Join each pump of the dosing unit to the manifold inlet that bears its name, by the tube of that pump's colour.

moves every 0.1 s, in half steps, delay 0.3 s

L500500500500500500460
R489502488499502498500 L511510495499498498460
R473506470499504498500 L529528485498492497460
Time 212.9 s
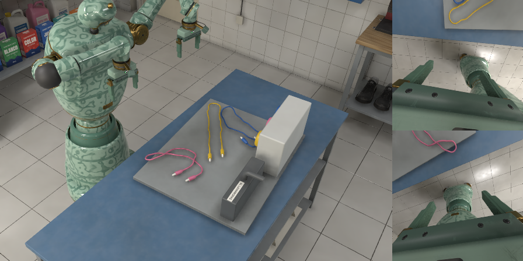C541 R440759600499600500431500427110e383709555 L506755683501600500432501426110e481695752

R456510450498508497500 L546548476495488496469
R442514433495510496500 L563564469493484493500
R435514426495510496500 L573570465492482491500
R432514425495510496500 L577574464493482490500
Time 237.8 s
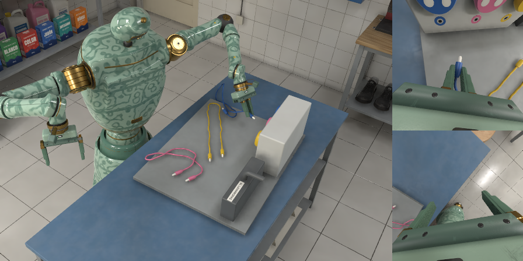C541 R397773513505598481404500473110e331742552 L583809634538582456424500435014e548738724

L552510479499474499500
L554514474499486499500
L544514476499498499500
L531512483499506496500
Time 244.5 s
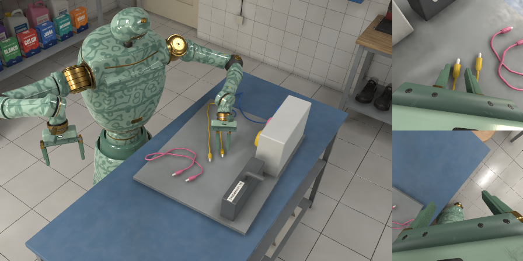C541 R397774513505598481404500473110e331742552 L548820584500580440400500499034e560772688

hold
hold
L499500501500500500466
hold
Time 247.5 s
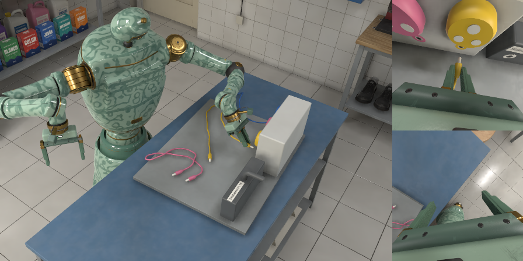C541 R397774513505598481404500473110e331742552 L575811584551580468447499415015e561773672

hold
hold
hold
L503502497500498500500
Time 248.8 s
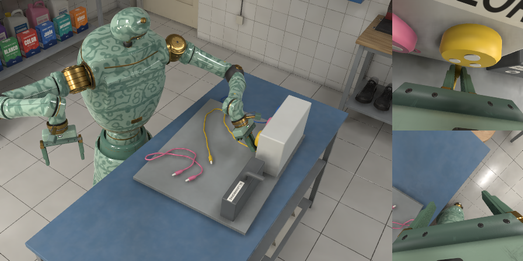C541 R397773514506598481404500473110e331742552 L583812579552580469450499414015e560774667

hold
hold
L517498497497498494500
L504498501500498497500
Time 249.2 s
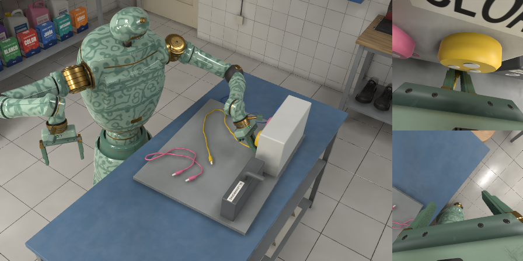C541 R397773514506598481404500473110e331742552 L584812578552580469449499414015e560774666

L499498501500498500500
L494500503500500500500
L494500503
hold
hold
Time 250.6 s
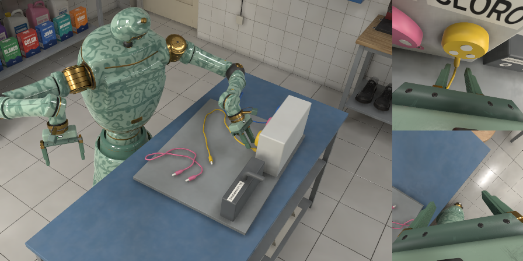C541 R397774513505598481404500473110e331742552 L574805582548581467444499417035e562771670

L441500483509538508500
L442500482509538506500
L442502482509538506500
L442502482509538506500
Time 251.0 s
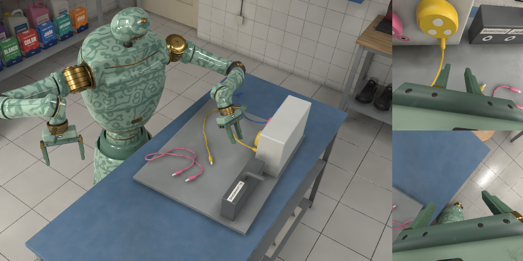C541 R397774513505598481404500473110e331742552 L561803580536585461427500432035e562770669

L443502483509538506500
L443502483510538504500
L445502485511536503500
L455502486508530503500
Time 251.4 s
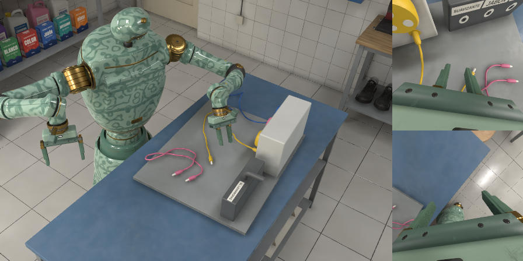C541 R397774513505598481404500473110e331742552 L548803576520589459411500455035e561771664

L466500489506522503500
L482500496503512500500
hold
hold
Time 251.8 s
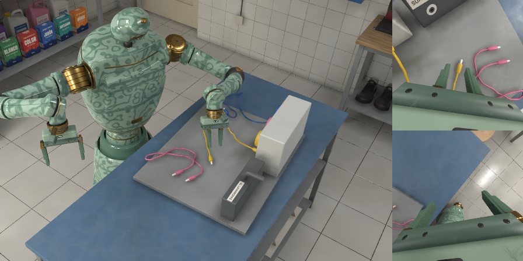C541 R397774513505598481404500473110e331742552 L536804572506592462402499482035e559771656

hold
hold
L500510500492500500500
L500524500483500497500
L500540503475500497500
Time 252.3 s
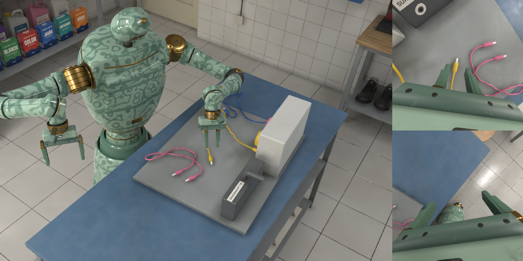C541 R397774513505598481404500473110e331742552 L535804571505593463401499485035e559771656

L500550503470500496500
L499552504473500496500
L500546503480500497500
L499540501
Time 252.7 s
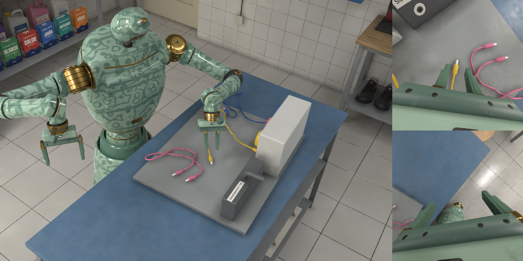C541 R397774513505598481404500473110e331742552 L535809571506588453401499485035e558777662

L500530500496500499500
L499520501
L499512501
L500506500
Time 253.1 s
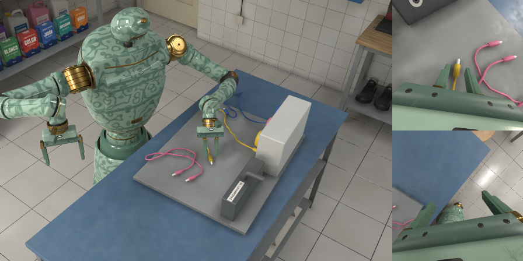C541 R397773513505598481404500473110e331742552 L535820572508581441401500486035e555785671

L500502500
hold
L499498501499500501466
hold
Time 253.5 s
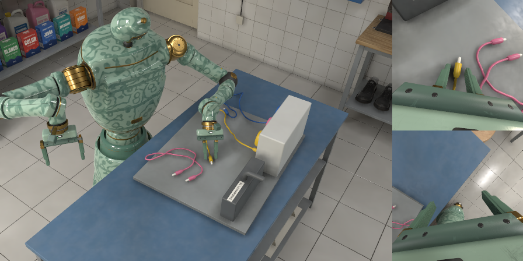C541 R397773513505598481404500473110e331742552 L535823572509580441401500486035e554787672

L500500500500500500500
hold
hold
hold
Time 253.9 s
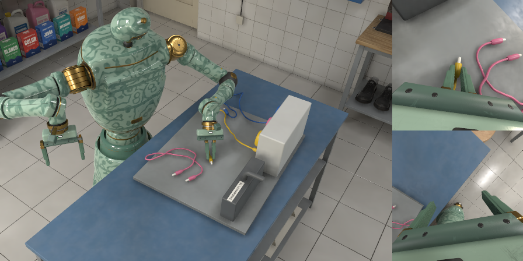C541 R397774513505598481404500473110e331742552 L535823572508580440401499486015e554787672

L500474506
L499446504500498500500
L494432483500488506500
L493436453500476508500
L491456432499468510500
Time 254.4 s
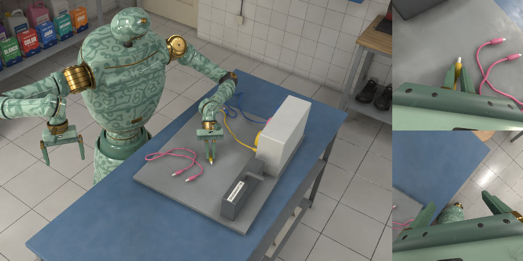C541 R397774513505598481404500473110e331742552 L535820572509580440401500485015e555785672

L491478421496464510500
L491490415494464511500
L493496414494464511500
L491498415493464510500
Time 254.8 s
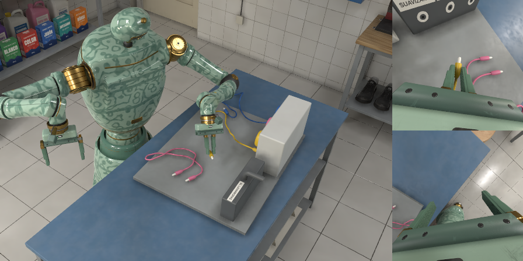C541 R397774513505598481404500473110e331742552 L533809564513580442405494471015e554784659

L491498415492464509500
L491500415492464509500
L494502415492464509500
L501504414492464509500e443478427
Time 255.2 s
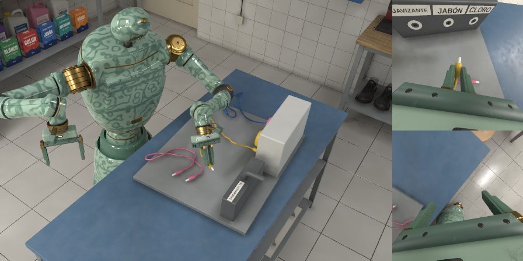C541 R397774513505598481404500473110e331742552 L532808545522580444417486447015e546785640

L507506417490466507500e446472432
L518510431489470506500e452474446
L528514446490476504500e463478461
L531512466494484503500
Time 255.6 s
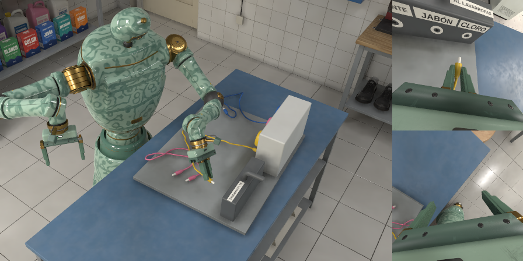C541 R397773513505598481404500473110e331742552 L531809527532579447435478427015e534782623

L527512479496490501500
L517508491
L506502497
hold
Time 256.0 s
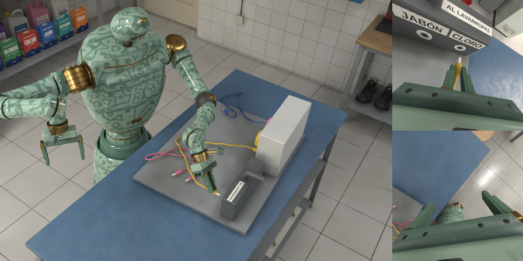C541 R397774513505598481404500473110e331742552 L536811515539577449450471418015e525777614

hold
L504502501500498500500
L510502499
L513500493
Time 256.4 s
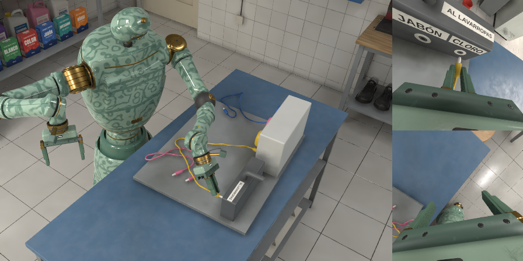C541 R397774513505598481404500473110e331742552 L538812514540576449452470418015e524776613

L518498490
L520498489
L521500490
L523500491499500499500
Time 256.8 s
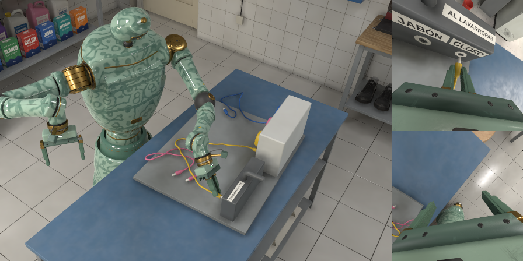C541 R397774513505598481404500473110e331742552 L539813513540577450452471417015e524776612

L528500491497498497500
L528500491497498494500
L530500493
L530500493
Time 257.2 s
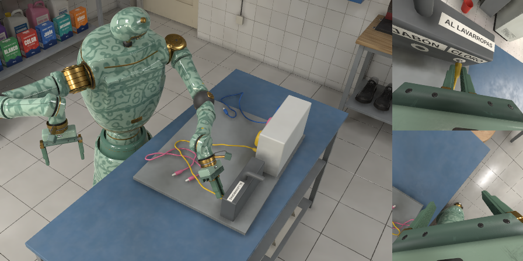C541 R397773514506598481404500473110e331742552 L543813511539577449452470417015e523773611

L530500493496496493500
L528500494
hold
hold
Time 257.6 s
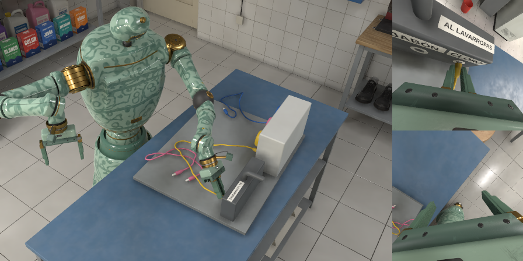C541 R397773514506598481404500473110e331742552 L543813511539577449452470418015e523772610

L530498496
L531498497
L531498497
hold
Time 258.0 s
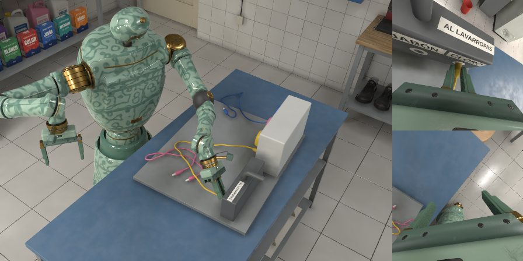C541 R397773514506598481404500473110e331742552 L544813510540576449452470418015e523773610

hold
L517498500499496496500
L507498501499498499500
L500500503500498500500
L496500504501500501500
L496500504
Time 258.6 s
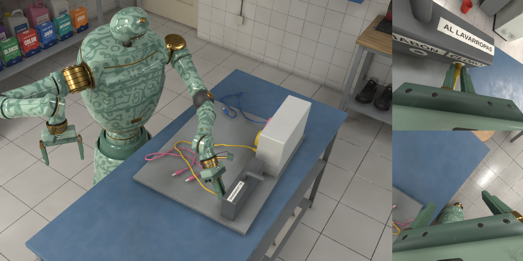C541 R397774513506598481404500473110e331742552 L544813510539577449452470418015e523773610

hold
hold
L497500503501500501520
L494496506
L482482518
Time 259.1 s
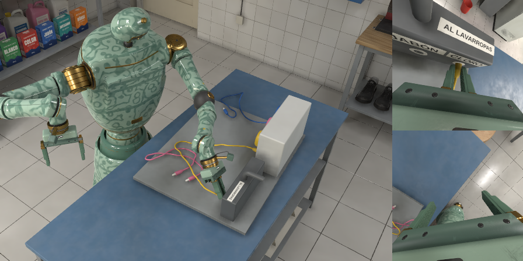C541 R398774513505598481404500473110e332742552 L544813510539577449452470418015e523773611

L470468533501502501500
L456458547503512500500e536520532
L448460553506524500500e540518537
L454470547507534499500
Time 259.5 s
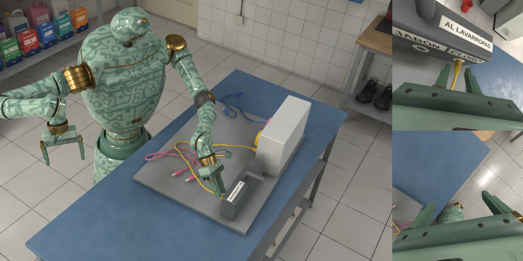C541 R397774513505598481404500473110e331742552 L540809514538577449451470418035e525775613

L465486536508538500500
L472494526508538500500
L475498523507538499500
L475502523507538499500
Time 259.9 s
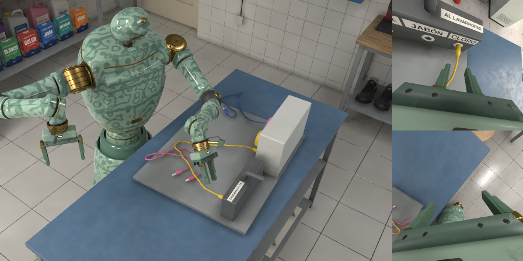C541 R397774513505598481404500473110e331742552 L531803523527579445434473429035e533779620

L476502521507538499500
L477500520507538499500
L479500521507538496500
L477500523507538496500
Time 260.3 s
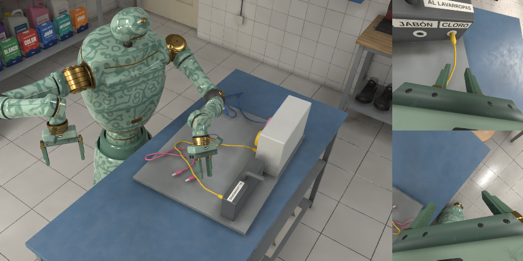C541 R397774513505598481404500473110e331742552 L526803526514582444419477446035e536779623

L476500521506538497500
L477500520506538497500
L477500520506538494500
L476500521506538494500
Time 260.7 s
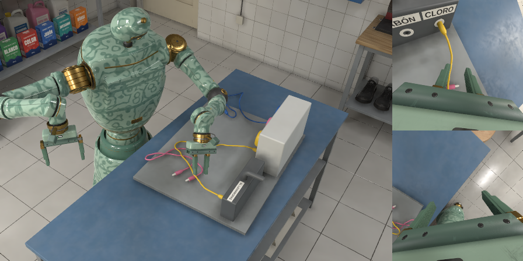C541 R397774513505598481404500473110e331742552 L521804531500584446406481471035e539779626

L476500521506536494500
L479500521504536496500
L479502521503538494500
L476502521504538493500
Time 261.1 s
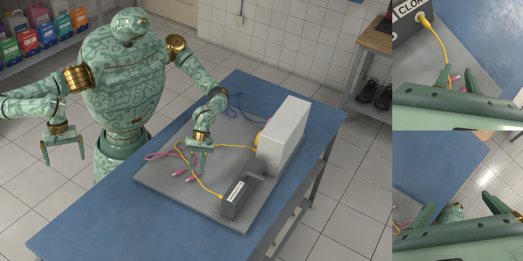C541 R397774513505598481404500473110e331742552 L516804535488587451401485498035e541779628

L476500521504538493500
L476500521503538494500
L477500520501538493500
L477500520501538493500
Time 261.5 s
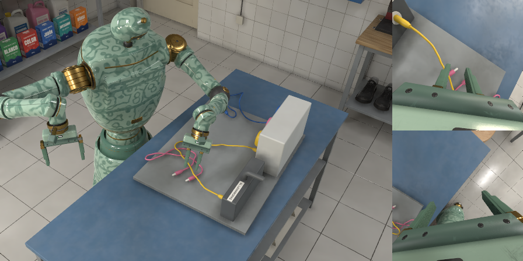C541 R397774513505598481404500473110e331742552 L511804539479589459404489525035e541778628

L476500521501538493500
L476500521501536493500
L477500523500538492500
L477500523500538492500
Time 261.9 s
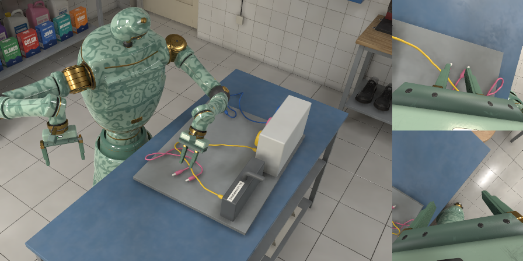C541 R397774513505598481404500473110e331742552 L507804543473590467414493551035e541777627

L477502520499536493500
L480502517500530494500
L485500513499522496500
L493498507500512497500
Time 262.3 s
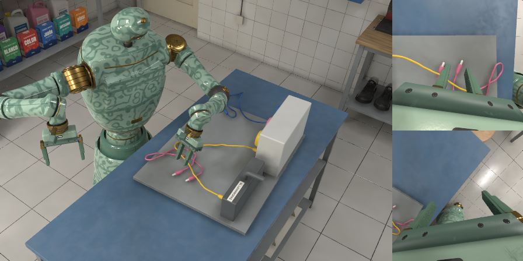C541 R397774513505598481404500473110e331742552 L502804548470592475432497573035e541777626

hold
hold
L500512500496500507500
L501524501489500514500
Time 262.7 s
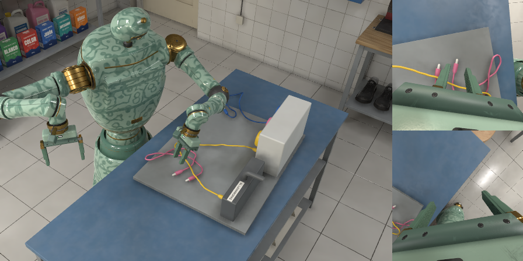C541 R397774513505598481404500473110e331742552 L499805550469593479443499582035e540776626

L503540503485500521500
L504548501482500524500e486572548
L503552500485500521500
L501550501489500514500
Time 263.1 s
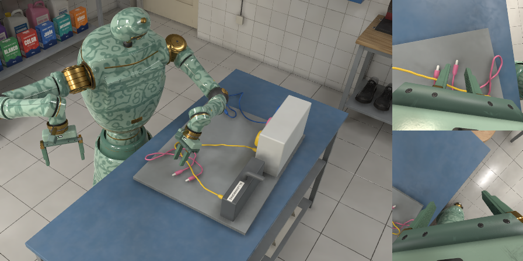C541 R397774513505598481404500473110e331742552 L499810550461588473443499582035e540784631

L500540500493500507500
L500530500496500504500
L500520500
L499512501
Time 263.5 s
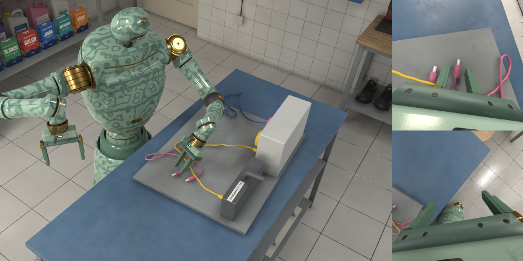C541 R397774513505598481404500473110e331742552 L500820550451580467443500582035e537793637

L499504501
hold
hold
L500498500500500500466
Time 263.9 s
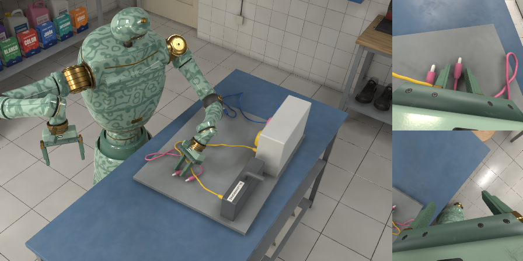C541 R397774513505598481404500473110e331742552 L500824550450579466443500582035e535796639

hold
hold
hold
hold
hold
